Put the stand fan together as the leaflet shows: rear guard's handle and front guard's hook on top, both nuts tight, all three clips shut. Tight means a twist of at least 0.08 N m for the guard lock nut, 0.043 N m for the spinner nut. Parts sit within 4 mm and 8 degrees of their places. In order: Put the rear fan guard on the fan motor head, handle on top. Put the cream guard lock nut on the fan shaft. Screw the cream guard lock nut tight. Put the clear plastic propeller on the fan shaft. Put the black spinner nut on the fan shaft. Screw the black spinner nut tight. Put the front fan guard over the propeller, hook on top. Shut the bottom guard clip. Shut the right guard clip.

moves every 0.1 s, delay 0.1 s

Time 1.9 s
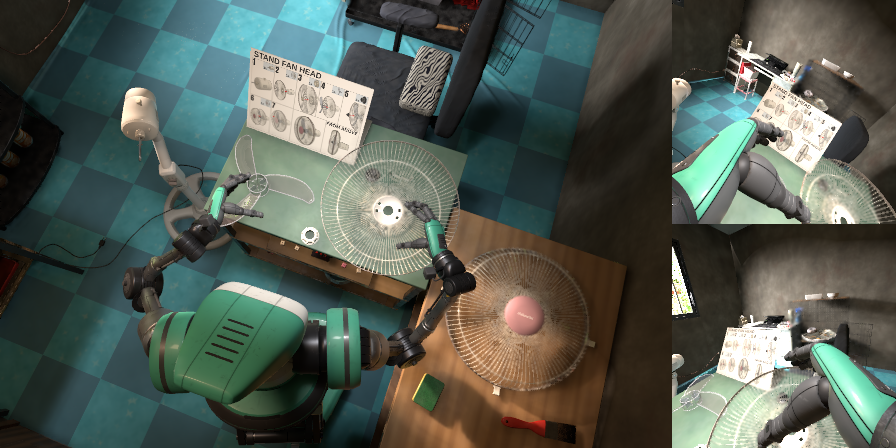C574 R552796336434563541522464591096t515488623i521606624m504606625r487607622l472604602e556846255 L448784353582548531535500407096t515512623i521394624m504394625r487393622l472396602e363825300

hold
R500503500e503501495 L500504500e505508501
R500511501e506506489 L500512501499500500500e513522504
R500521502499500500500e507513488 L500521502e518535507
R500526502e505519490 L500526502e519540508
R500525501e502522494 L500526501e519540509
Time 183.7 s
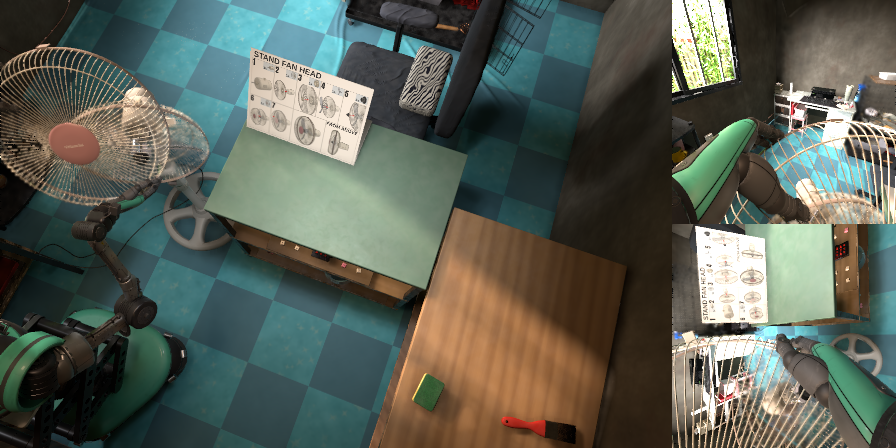C574 R359799376485509598565576503019t559594583i531624613m505632620r480626614l454610596e351846283 L300740409554573543539523411096t515510623i520396625m505397625r487397622l473398604e233772335

Li500494497
Li501500500
Li501502501
Lm500526499
Li500501500
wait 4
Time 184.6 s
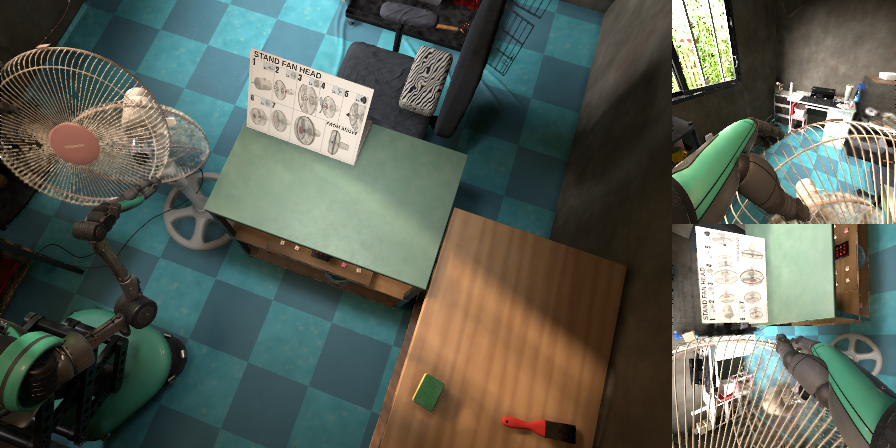C574 R359799376485509598565576503019t559594583i531623613m505632620r480626614l454610596e351846283 L300740409554573543539523411096t515510623i521397625m504397625r487397622l473398604e233772335

Lt501495501m501527500
Li499501501
hold
hold
Li500502501m501527499
hold
hold
hold
hold
hold
hold
hold
hold
hold
hold
hold
Lm501528499
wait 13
Li500500499
Lm501528498
hold
hold
Li500499499
Li500498498
Li500497498
Li500496498m501527499
Li500495498
Li500495497
Li500494497
Li500494497
Li500496498m501527499
Li500501500
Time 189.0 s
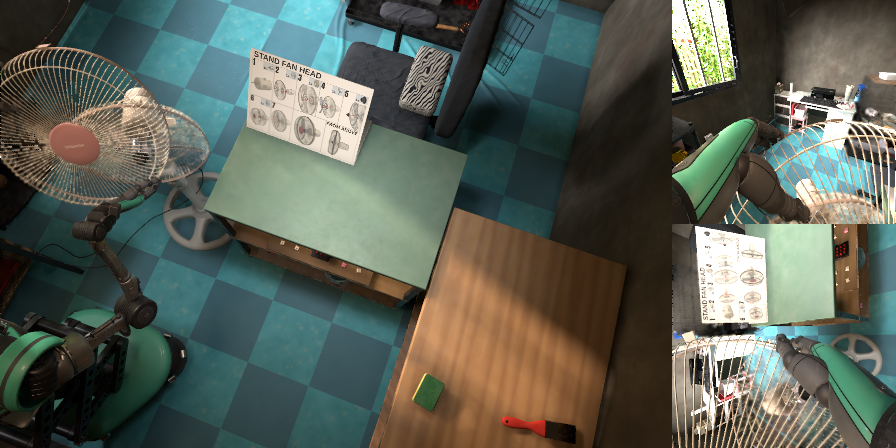C574 R359799376485510598565576503019t559594583i531624613m505632620r480626614l454611596e351846283 L300740409554573543539523411096t515511623i521397625m504397625r487397622l473398604e233772335

hold
hold
Li500499500
Lm501526499
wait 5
Li500501500
hold
hold
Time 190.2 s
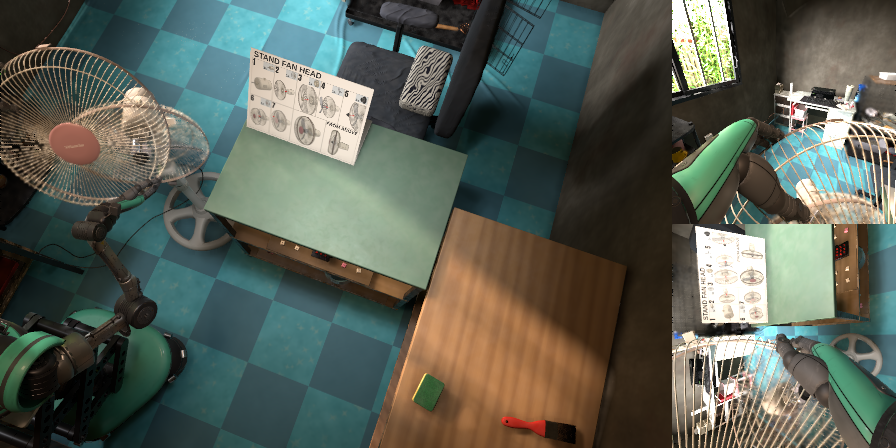C574 R359799376485510598565576503019t559594583i531624613m505632620r480626614l454611596e351846283 L300740409554573543539523411096t515511623i521398625m504397625r487397622l473398604e233772335

hold
Lm500526499
Li500499499
Li500499499
Li500499499
Li500498498
Li500497498
Li501496498
Li501495497m501525499
Li501495497
Li500494497
Li500497499
Li499500500
Li500501501
Lm501526500
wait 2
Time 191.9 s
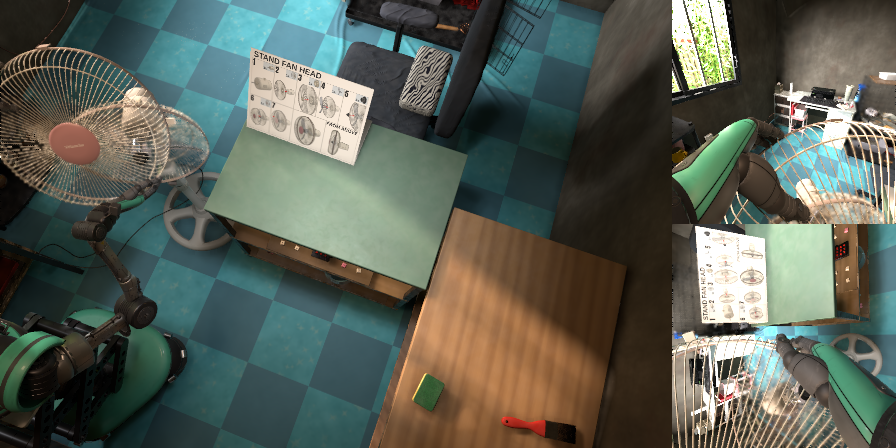C574 R359799376485510598565576503019t559594583i531623613m505632620r480626614l454610596e351846283 L300740409554573543539523411096t515510623i521397625m504397625r487397622l473398604e233772335

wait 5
R494510502509499502500 L506512484506501501500
R493528503515499503500 L506521472512500502500m501526499
R492539504518498504500i499492504m500491505r501491505 L506529466515500502500
R493539504520499504500e478539457 L506530463516500502500
R495540504518499504500i499492505l501496503e478532458 L507536466514500503500t500494501
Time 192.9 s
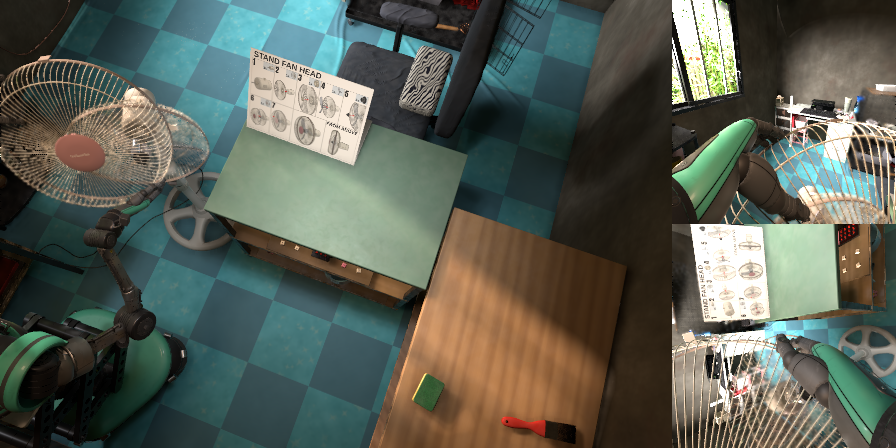C574 R357810377484495599563576514019t559594583i531623614m505631620r480625614l454610596e346858272 L301746401552567554539537416096t515510623i521397625m504397625r487397622l473398604e227784341

R497539504515499503500i499492504e479523464 L508540473511500503500
R501539505511499502500i499492504r501492504e484516472 L511545484507500502500m500526499
R504540506507498501500m500492504r501492504l502496502e491510478 L513550494504499500500
R507540507r501492504e496506484 L514552500501499500500
R508539507504498501500r501492504e499503487 L514552501500499500500
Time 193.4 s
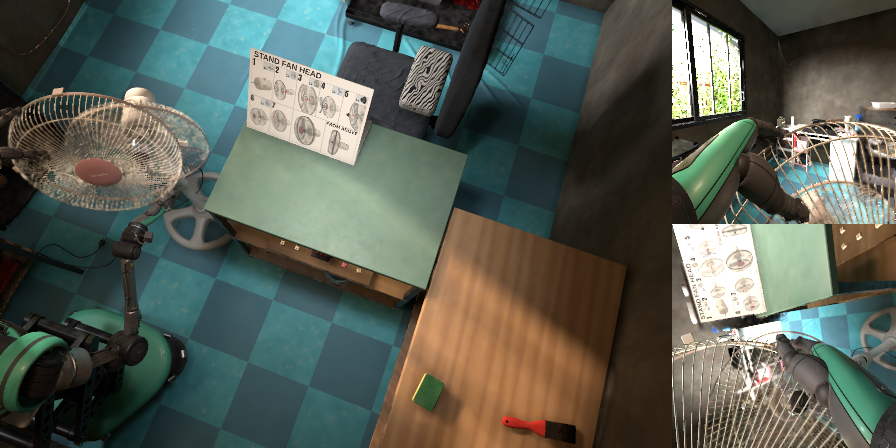C574 R358835379483475595560574530017t559594583i531621615m505630622r480624615l454609597e338870254 L304765390550557566538554425096t514510623i521397625m504397625r487397622l473398604e220801345

R508539506r501491504l502495504e501502490 L514552501t501494501
R508538507l502494504e502500494 L514552502500499500500
R507535510503498500500m501492504e502499500 L514548504501499500500
R505531513i498493503r502491505e502498506 L513544507t502495501
R504527516503499501500e502497511 L511541510501500500500
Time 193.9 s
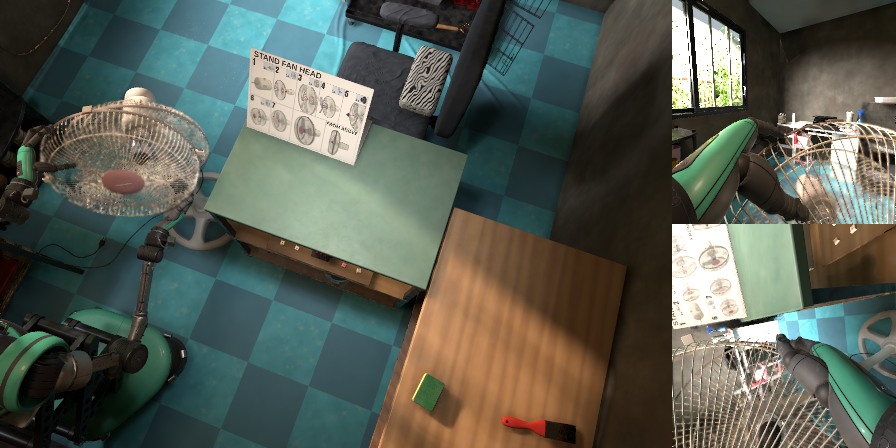C574 R364860383481474595560573533016t559594583i531620615m505629622r480622615l455607598e338871249 L310790391548556567539555426096t514510623i521397625m504397625r487397622l473398604e219813345

R504523517504500502500i499493503r501492504e502496515 L510537512501500500500
R501513513m500493503r501492504 L508527508
R498500507 L506515503
L504506499
hold
